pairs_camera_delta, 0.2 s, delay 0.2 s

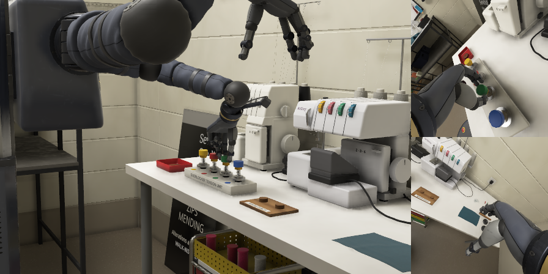R 124 -157 1025, -1 99 15, 91 -6 42, 96, tips 15 -12 123, 21 106 124, 4 106 125, -13 107 122, -28 104 102. L 62 59 1634, 0 99 15, 37 14 -92, 33, tips 15 -23 124, 24 -71 126, 6 -71 125, -10 -40 66, -21 -39 60. Base. Camera 1134, 1 -99 -15

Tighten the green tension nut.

R: position x=+0 y=-1 z=+0 | L: position x=-1 y=+0 z=+0 grip=-9 thumb thumb_x=+0 thumb_y=-4 thumb_z=+0 index index_x=+0 index_y=+6 index_z=+0 middle middle_x=+0 middle_y=+5 middle_z=+0 little little_x=+0 little_y=+0 little_z=+0 | base forward=+0 left=+0 turn_left=+0.0
